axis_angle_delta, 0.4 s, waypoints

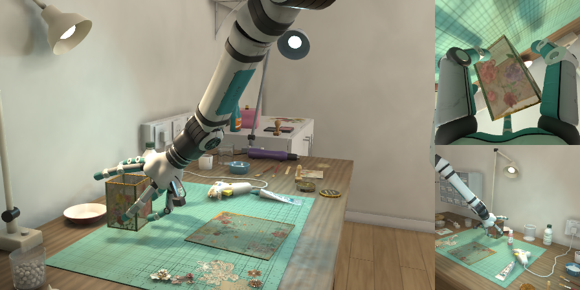R 748 -383 70, 71 6 -71, 70 6 71, 158, tips 0 -59 146, 70 -23 147, 64 89 136, -64 89 136, -70 -23 147. Camera 237 392 391, 35 -91 -20, -93 -36 1

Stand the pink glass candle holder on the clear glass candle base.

position: 0.5 0.1 -0.1; rotation: 0.53 0.77 0.35 0.1; thumb: 0.0 0.0 0.1; index: 0.0 0.0 0.0; middle: 0.0 0.0 0.0; ring: 0.0 0.0 0.0; little: 0.0 0.0 0.0
